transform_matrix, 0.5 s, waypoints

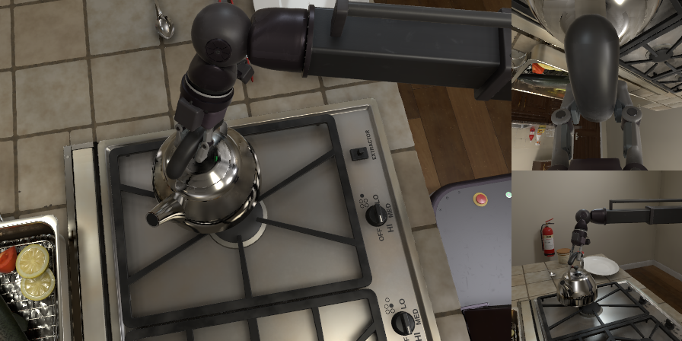R 205 896 1175, -35 35 -87, -70 -71 -1, 25. Camera -54 839 1845, 29 -4 -95, -17 -99 -1
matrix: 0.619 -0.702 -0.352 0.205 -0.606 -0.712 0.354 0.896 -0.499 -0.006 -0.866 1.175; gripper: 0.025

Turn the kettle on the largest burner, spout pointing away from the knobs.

matrix: 0.356 -0.913 -0.200 0.175 -0.789 -0.408 0.458 0.874 -0.500 -0.006 -0.866 1.177; gripper: 0.000
